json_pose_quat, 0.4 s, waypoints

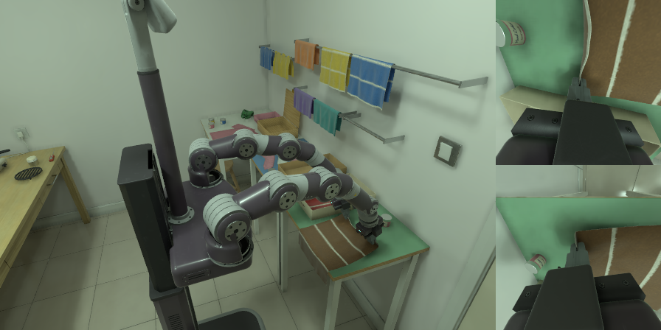R 656 -80 43, 31 6 -95, -93 -16 -32, 2. L 651 92 39, 29 -5 -95, -94 15 -30, 2. Base. Camera -26 -772 927, 22 83 -50, 95 -29 -6
{"right": {"position": [0.656, -0.080, 0.043], "rotation": [0.124, -0.755, 0.636, -0.101], "gripper": 0.002}, "left": {"position": [0.651, 0.092, 0.039], "rotation": [0.096, -0.641, 0.752, -0.117], "gripper": 0.002}, "base": [0.000, 0.000, 0.000]}

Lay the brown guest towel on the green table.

{"right": {"position": [0.657, -0.080, 0.044], "rotation": [0.124, -0.758, 0.633, -0.100], "gripper": 0.007}, "left": {"position": [0.652, 0.092, 0.038], "rotation": [0.096, -0.641, 0.752, -0.116], "gripper": 0.010}}
